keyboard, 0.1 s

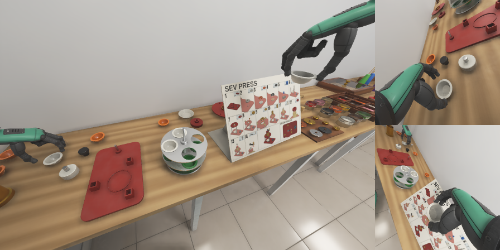R 302 102 337, 0 100 1, -82 -1 58, 53, tips 15 12 124, 24 79 126, 6 80 125, -10 40 62, -22 40 56. L -532 389 296, 1 100 1, -72 2 -70, 65, tips 15 -7 124, 24 -87 125, 6 -87 125, -10 -40 66, -22 -39 59. Base. Head 0 32. Camera 438, 0 64 77, 100 0 0

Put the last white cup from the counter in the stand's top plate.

R> x15 L> f6
